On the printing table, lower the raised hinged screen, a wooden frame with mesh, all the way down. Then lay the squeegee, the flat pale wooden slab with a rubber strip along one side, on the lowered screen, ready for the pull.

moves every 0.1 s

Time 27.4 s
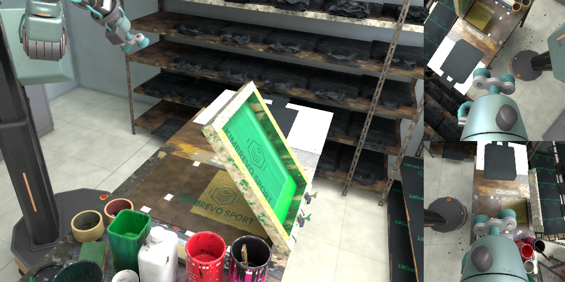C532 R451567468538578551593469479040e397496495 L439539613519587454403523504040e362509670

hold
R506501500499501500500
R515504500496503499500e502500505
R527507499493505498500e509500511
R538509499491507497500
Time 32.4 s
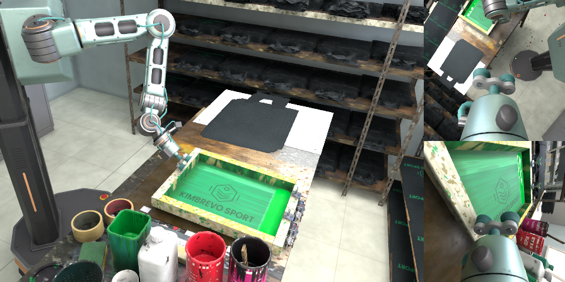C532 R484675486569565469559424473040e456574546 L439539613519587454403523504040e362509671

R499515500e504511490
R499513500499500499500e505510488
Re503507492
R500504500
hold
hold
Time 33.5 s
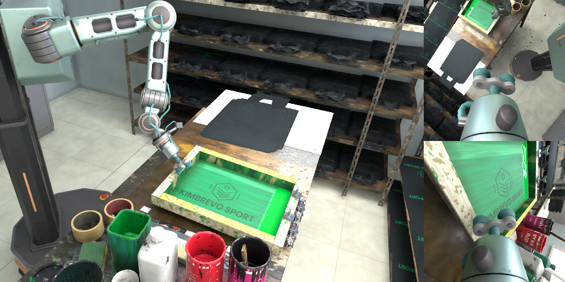C532 R482671478561573469567432470040e459563533 L439539613519587454403523504040e362509670

R489489451508501518500
R489497449508500519500
R488503448508500519500
R488506447507501519500
R488507447507501518500e497510454
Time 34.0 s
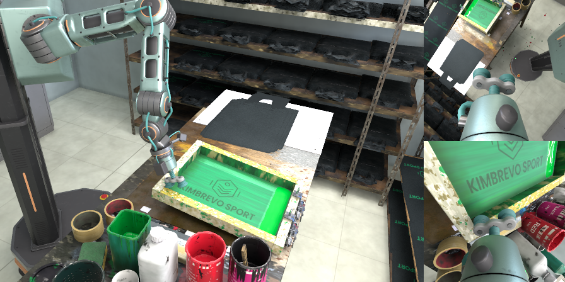C532 R477670451532592479584462462040e460556505 L439539613519587454403523504040e362509671

R488509449507502518500e497518458
R488512450507502518500
R488518455506501517500
R489523464506501515500
R492522477504501511500
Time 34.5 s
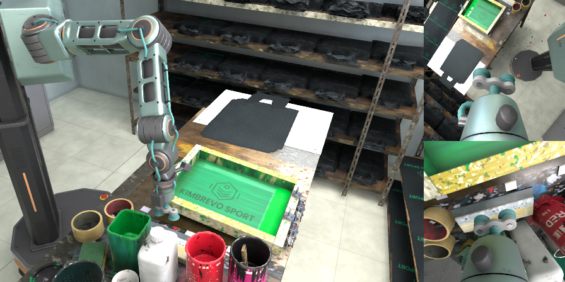C532 R471678427501599489590494457040e458568483 L439539613519587454403523504040e362509670

R495517488502500506500
R498509496501500502500
hold
hold
hold
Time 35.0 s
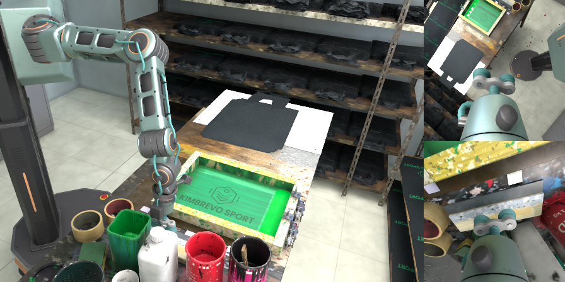C532 R470682423496599491590500457040e457574478 L439539613519587454403523504040e362509670

R498507498
R496513495
R496516495
R498514497500500500460
R499511498
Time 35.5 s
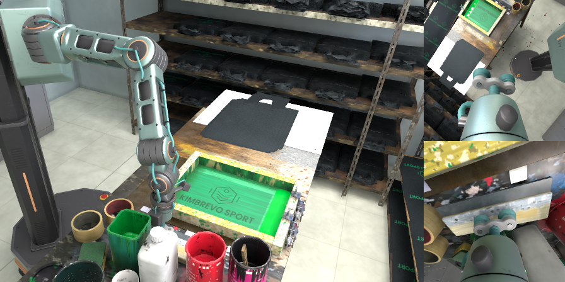C532 R469688422496600491590500457040e456578476 L439539613519587455403523504040e362509670

R499508499
R499507500
R499506500
R499504499
hold
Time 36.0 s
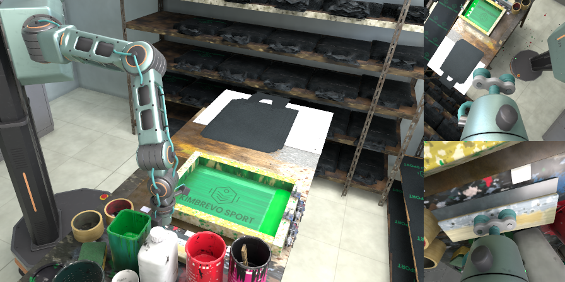C532 R469691421496600491590500457000e455581474 L439539614519587454403524504040e362509670

hold
R500494501
R501483503
R504470506e506477515
R507462509500501500500
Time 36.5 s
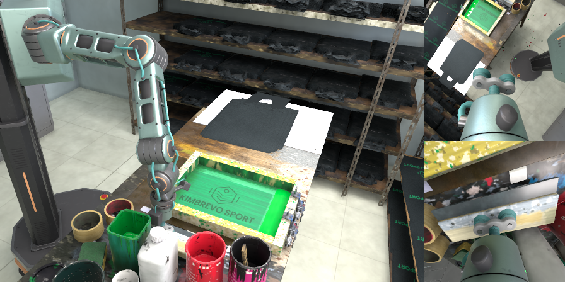C532 R469685422496600491590500457000e456575477 L439539613519587455403523504040e362509670

R511467512500506500500
R515477514500512499500
R520488515500516499500
R523495517500518499500
R524499518500518498500
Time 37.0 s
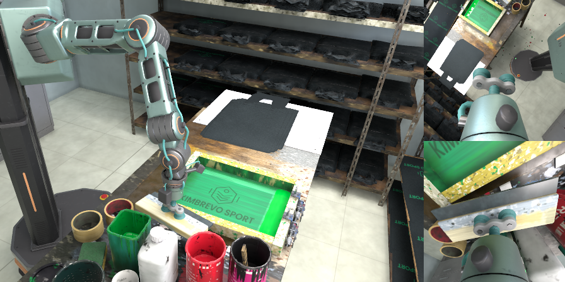C532 R477675430496600492579498438000e457565482 L439539613519587455403523504040e362509671

R524499518500518498500
R523499518500519498500
R523499518501519498500
R523499518501518498500
R523500518501518498500
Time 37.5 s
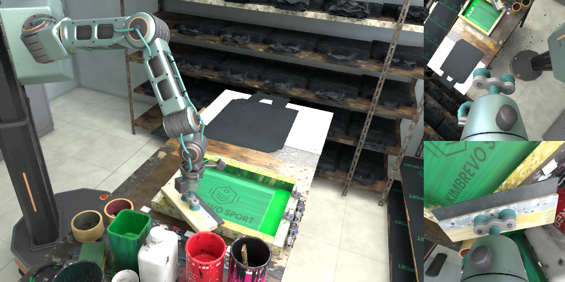C532 R489674440497600494553497415000e457563483 L439539613519587454403523504040e362509671

R523500518500519498500
R523499518500519499500
R523499519501518499500
R523499518501518498500
R524499518501519498500
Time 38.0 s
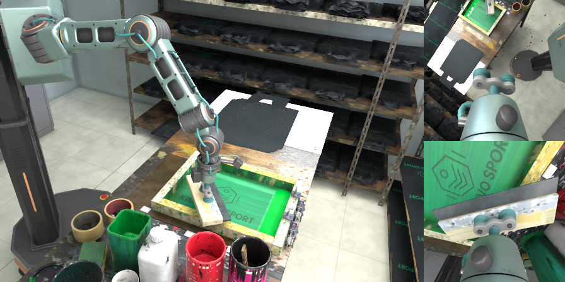C532 R501675450498600496522496402000e457564484 L439539613519587454403523504040e362509671

R523499518501519499500e500505497
R523500518501518499500e499506495
R523500518501518499500e500509495
R524500518501519499500e502512499
R523502518501519499500e503515501
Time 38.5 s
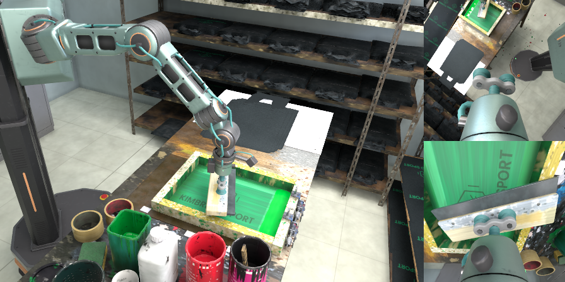C532 R513675460499600498487498401000e458569483 L439539613519587454403523504040e362509670

R523503518501518499500e504519501
R522505517501518499500e504523503
R518505514500515500500e503522503
R512505510500510500500
R506502505501505500500
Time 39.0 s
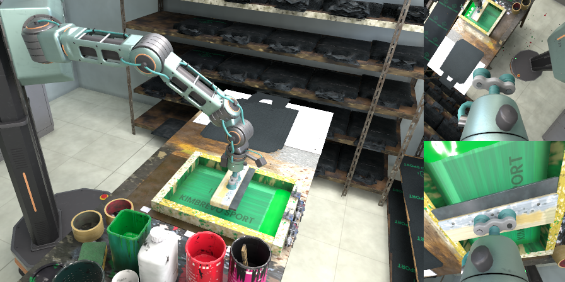C532 R523677468500600499460499408000e459579484 L439539613519587455403523504040e362509670

hold
hold
hold
R498506497500501500500
R496513494
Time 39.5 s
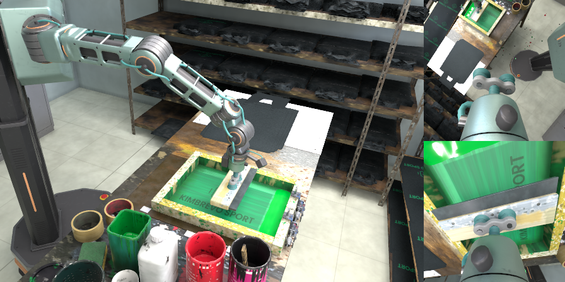C532 R523678468500600500458500409000e459580484 L439539613519587454403523504040e362509670

R496518494e498519495
R498519497501500499500e498521495
R499516498e498517498
R500511499e499515500
R500507501e500510501
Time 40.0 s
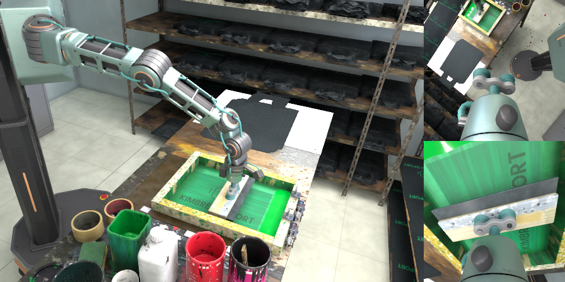C532 R522687466500600501458501409000e458590483 L439539613519587455403523504040e362509671

R500505501
R500504501
R500504500500501500530
hold
hold
